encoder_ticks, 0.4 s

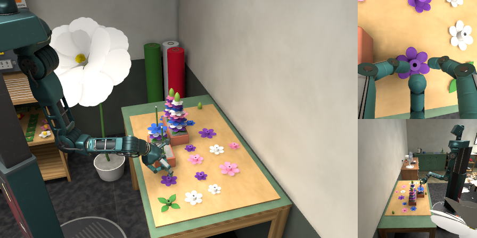R joints 59 0 99 42 -73 75, 360 -324 808, 28 -45 -85, -85 -52 0, 31, tips 0 -22 145, 25 14 152, 19 -11 99. Torso joints 702. Base. Camera -308 -1026 1731, 61 57 -55, 67 -74 -1
2717,2051,3177,2530,1215,2900,31,0,-22,145,25,14,152,19,-11,99,702,0,0,2048

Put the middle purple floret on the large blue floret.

2717,2052,3156,2533,1231,2885,32,0,-22,145,25,15,152,19,-10,99,702,0,0,2048
